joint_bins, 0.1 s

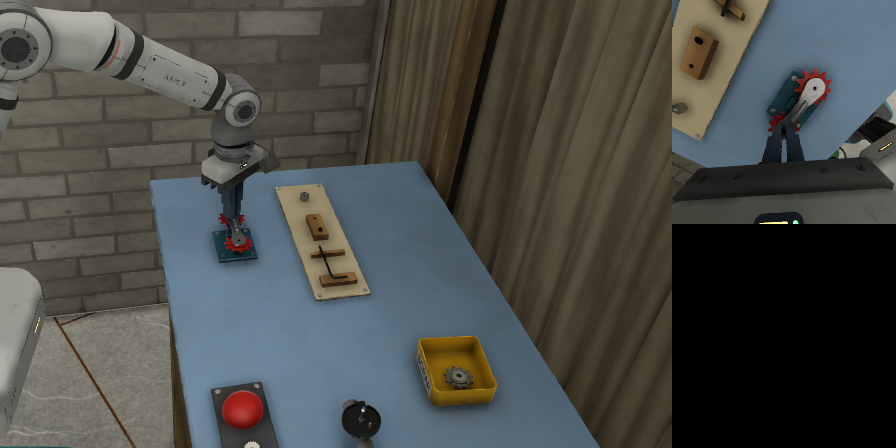R joints -29 20 102 0 57 -112, 503 247 60, 0 1 -100, -63 -78 -1, 6. Torso joints 358. Camera 529 -864 910, 12 78 -61, 99 -6 11

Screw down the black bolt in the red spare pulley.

128 128 128 128 128 172 1 128
